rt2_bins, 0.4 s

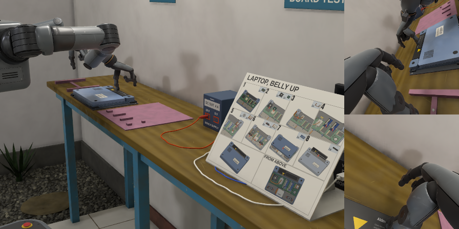R 656 14 49, 13 -3 -99, 93 -33 13, 48, tips 18 2 123, 27 90 125, 6 44 75, -13 40 66. L 590 323 120, 10 -24 -97, -38 89 -26, 57, tips 17 3 123, 28 -96 125, 6 -44 75, -13 -40 66. Base. Camera -518 -1682 490, 63 73 -27, 76 -65 0

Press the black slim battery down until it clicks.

0 100 134 177 128 128 128 127 126 129 128 128 128 128 128 128 128 128 128 128 128 128 128 128 128 128 103 128 128 128 128 128 128 128 128 128 128 128 128 128 128 128
